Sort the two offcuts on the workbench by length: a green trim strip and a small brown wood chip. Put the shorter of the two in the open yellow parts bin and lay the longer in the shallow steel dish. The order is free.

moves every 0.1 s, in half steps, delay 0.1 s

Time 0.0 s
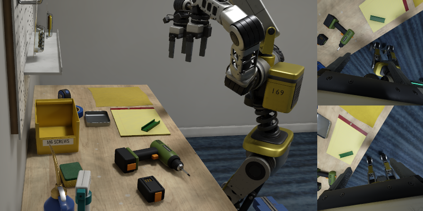C521 R528599668500600500551500586110e584557713 L540585599500600500550500587110e568546535

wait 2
L496498498503496499500
L491496496507492499500
L483496493511488500500
L475494492515482500500
L470494490519478497500
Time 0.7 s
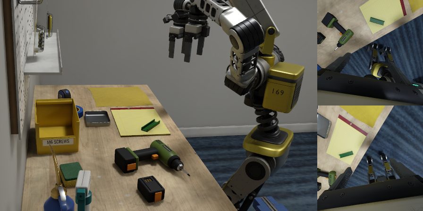C521 R528599669500600500551500586110e584557713 L537583598500600508542493591110e568549532

L463494485522474494500
L456496482525468491500e481548468
L450500480528464490500e474558468
L444506477529462486500e472564469
L438512477529462482500e470566473
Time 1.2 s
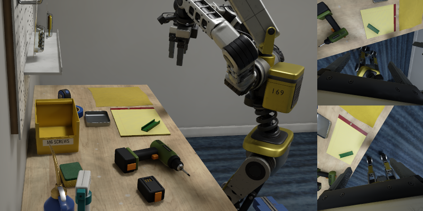C521 R528599669500600500551500586110e584557713 L524583593503594533511467594110e562563523

L433520479531460478500e463572479
L431530485528458473500e459578483
L428540492526460468500e454580492
L426552502523462464500e447580502
L425562515520464461500e441582513
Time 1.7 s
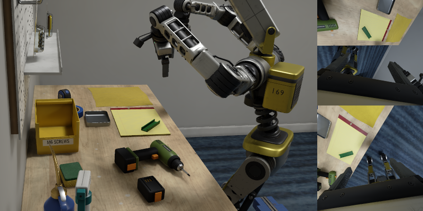C521 R528599668500600500551500586110e584557713 L505592589510580559465447577110e550584520

L428570529516466457500e438580524
L434578546510470454500e434576536
L439584564504472454500e431572547
L448584580497476454500e430556560
L457582595490482455500e429546573
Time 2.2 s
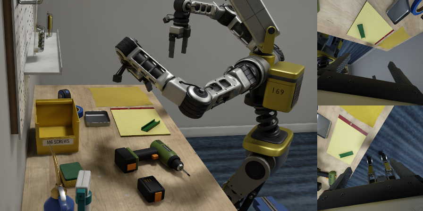C521 R528600668500600500551500586110e584556713 L487614604524568569426466558110e531604532

L468580604484484459500e433534579
L481576611478486465500e436524588
L488570614471488471500e442510593
L497566613466488477500e450504596
L502558607464488483500e455494600
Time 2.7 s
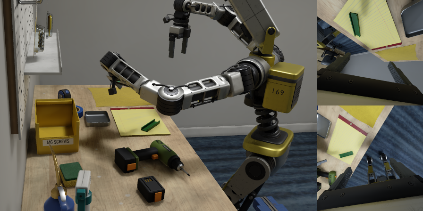C521 R528599668500600500551500586110e584557713 L482632631538571559415502552110e517610551

L505550599461490490500e463480601
L506542591460488499500e474476595
L505536582461488506500e482474592
L502530570463488511500e489468586
L497520559464486513500e495462582
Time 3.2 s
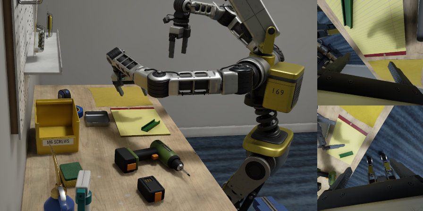C521 R528600669500600500551500586110e584557713 L483646657535588531409523536110e507604583

L494512552467486517500e499460575
L491506544472486521500e504462571
L487500536476488522500e508466559
L486496529478488523500e510470554
L486492524482490523500e511472548
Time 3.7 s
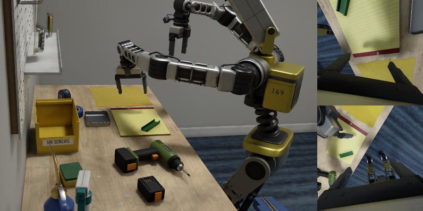C521 R528599668500600500551500586110e584556713 L480647669515598509403513518110e509594602

L487490521485490520500e512478535
L488490514489492515500e509482530
L491492511493494512500e508484523
L494494508496496509500
hold
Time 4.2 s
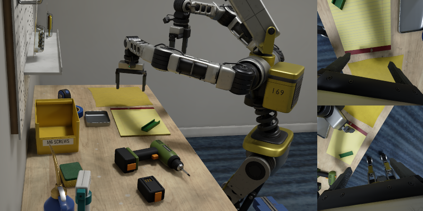C521 R528600669500600500551500586110e584557713 L477645673500600500401500511110e511589609

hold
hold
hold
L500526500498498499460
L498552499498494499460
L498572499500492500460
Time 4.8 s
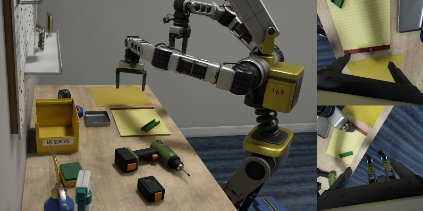C521 R528599668500600500551500586110e584557713 L478648673500600500400500510080e511592610

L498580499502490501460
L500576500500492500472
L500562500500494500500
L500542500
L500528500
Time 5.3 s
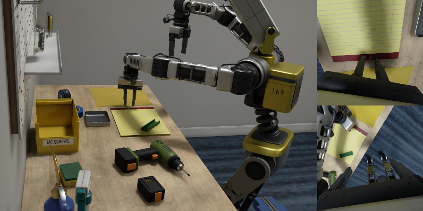C521 R528599669500600500551500586110e584557713 L477667673500600500400500503028e511601610

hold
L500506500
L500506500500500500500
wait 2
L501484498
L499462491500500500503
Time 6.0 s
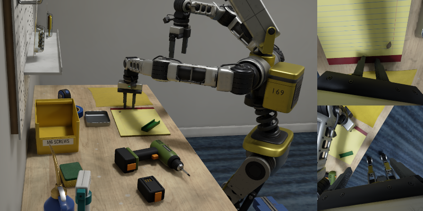C521 R528599668500600500551500586110e584557713 L477669673500600500400500502028e511601610

L498444473
L497444455500500500503
L497458449
L497474454
L499486471
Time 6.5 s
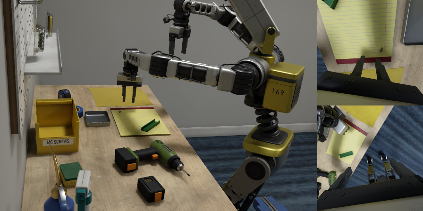C521 R528599669500600500551500586110e584557713 L477656663500600500400500502032e508594597

hold
L500500500
hold
hold
L481518499500512500497
L463538496500526500496
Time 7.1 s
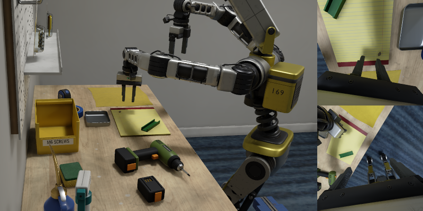C521 R528599668500600500551500586110e584557713 L476655661500600500400500504031e508594597

L459550494500534500500
L467552495500534500500
L481546499500522500500
L492534499
L496518498
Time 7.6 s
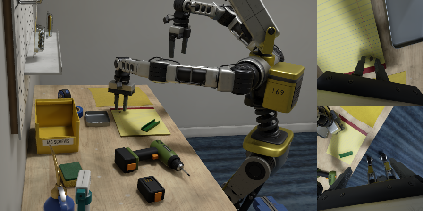C521 R528599669500600500551500586110e584557713 L468668660500600500404500528028e509602602

hold
hold
hold
L500506500500500500480
hold
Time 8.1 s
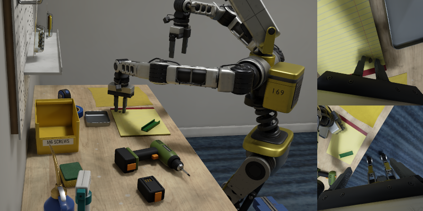C521 R528599668500600500551500586110e584557713 L468669660500600500404500528027e509602602

hold
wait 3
L498482499500502500500
L497454497499504502500
L495422491498510504500
L491406479495518507500
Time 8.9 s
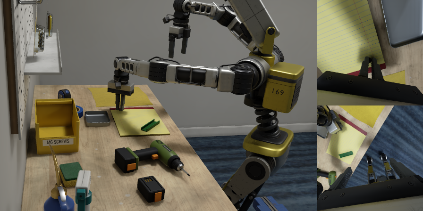C521 R528600669500600500551500586110e584557713 L467662659499600500405499530010e508597600

L482404465494524508500
L473412450496526509500
L464426434496528509500
L458442422494528508500e502466447
L453460414494528510500
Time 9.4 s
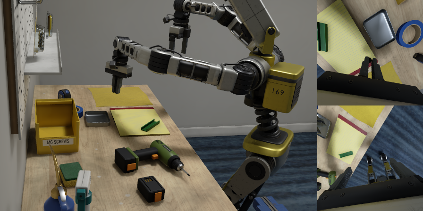C521 R528599668500600500551500586110e584557713 L460639646490599497415493552010e508585588

L451474409494530510500
L451486404494532510500
L449492403494532510500
L449494403493532512500
L449494403493530512500
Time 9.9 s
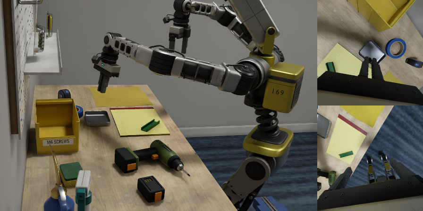C521 R528599669500600500551500586110e584557713 L447633620479598496435489575010e510585571

L451494404494530510500
L450494406494530510500
L450494406494530510500
L450496406495528511500
L450498406496526509500
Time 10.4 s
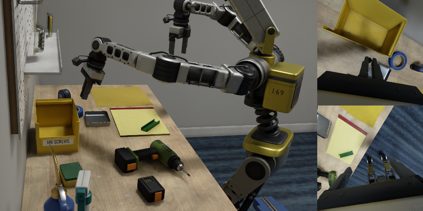C521 R528599669500600500551500586110e584557713 L433632594468595498459488591010e513587559

L450504410494524508500
L454534434495518507500
L460564460498512506500
L473572482
L483560495
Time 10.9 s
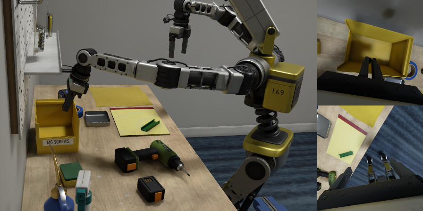C521 R528599668500600500551500586110e584557713 L422641576462593501476489596010e512593560

L491534501
hold
hold
hold
hold
L496522498
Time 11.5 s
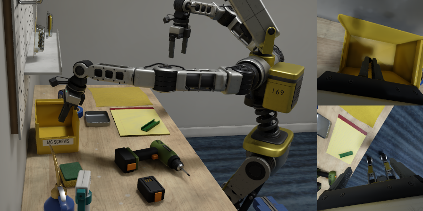C521 R528599669500600500551500586110e584557713 L420647576462593501476489596010e511595561

L490544498497498501500
L488560497
L487560499497500501500
L490548498
L492536499
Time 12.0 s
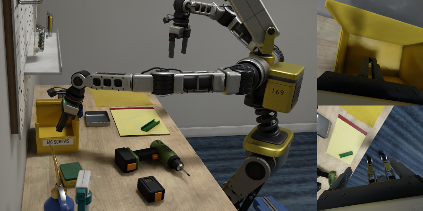C521 R528599668500600500551500586110e584557713 L417660576462592499475491596010e510602568

L494526500
L496520500500500500512
L498512499
hold
hold
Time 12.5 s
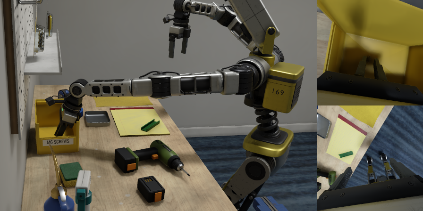C521 R528599669500600500551500586110e584557713 L416665575461592499475491596022e509605572

hold
hold
hold
L504478500
L511452500
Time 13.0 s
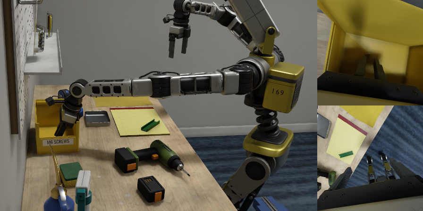C521 R528600669500600500551500586110e584557713 L416665575462592499475491596022e509604570

L519426501
L523408501e517444449
L526398500
L530398501501498498500
L543406511502492494500
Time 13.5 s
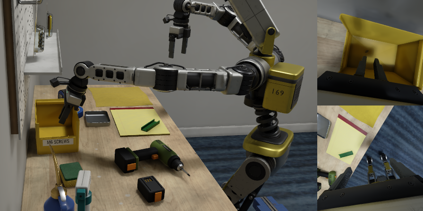C521 R528600669500600500551500586110e584557713 L422642575461592499475491596022e513591557

L557420525504486491505
L574454541507480488500
L588490553508478486503
L595510558509476484500
L596518561509474482503
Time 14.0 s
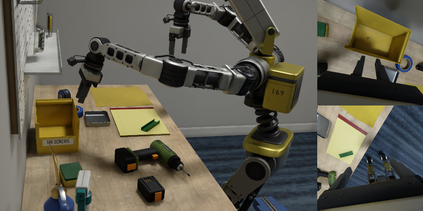C521 R528599668500600500551500586110e584557713 L441629585470595498459489591030e519586548

L595524563510474480500
L593530562510472480503
L594536560510472480500e502504494
L592540559510472480503e502502496
L592542559510472480500
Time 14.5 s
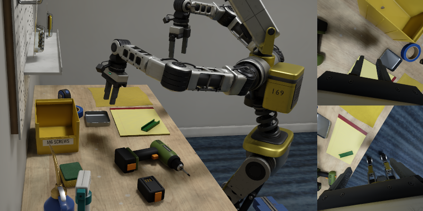C521 R528599668500600500551500586110e584557713 L466636601486599501436490576039e520588546

L592544561512474481503
L590542560511474483500
L588540560509474482503
L588540560509476484500
L587540557508478486500
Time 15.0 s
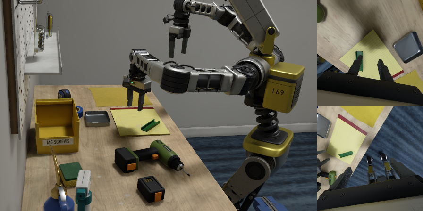C521 R528599669500600500551500586110e584557713 L491647618501600509418495557045e519591547

L575536548507482488500e491500518
L559528539506486490500e491500516
L532514522
L510504506501498498503
L500500500
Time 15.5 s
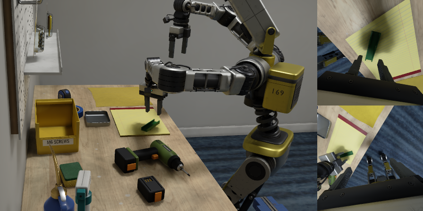C521 R528599669500600500551500586110e584557713 L506654628507599514411500546045e517592550

hold
hold
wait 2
L497518497500500500497
L495538491
L492550488
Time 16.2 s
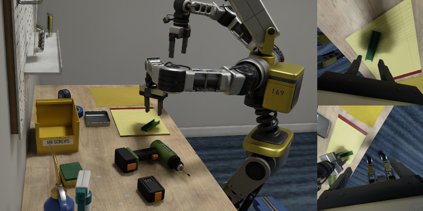C521 R528599669500600500551500586110e584557713 L506657627507599514411500546045e517593550

L492550488
L494542489
L495530491
L497516497
hold
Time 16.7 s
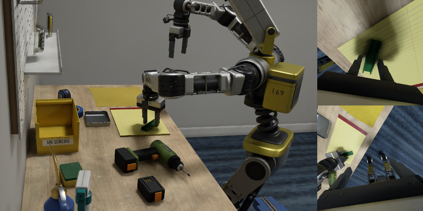C521 R528599668500600500551500586110e584557713 L504667625507599514411500546045e517596549

hold
L500500500
L500500500500500500496
hold
L500500500500500500496
hold
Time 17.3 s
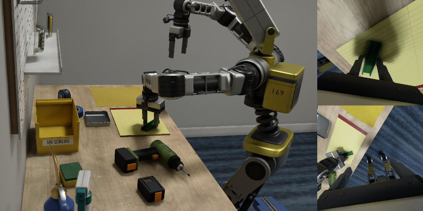C521 R528599669500600500551500586110e584557713 L504668625507599514411500546037e517596549

L500500500500500500496
hold
L500500500500500500496
hold
L500500500500500500496
